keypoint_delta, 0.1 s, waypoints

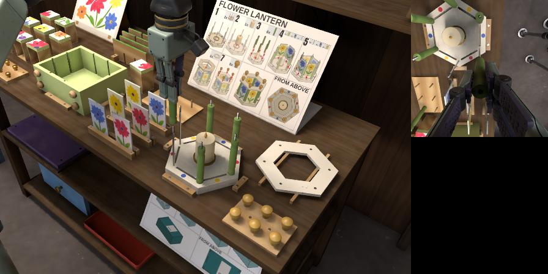R -52 449 691, 0 100 0, -62 0 -78, 15. Camera 701, 3 64 77, 100 -4 0

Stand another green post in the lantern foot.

R500532500490500489508500512
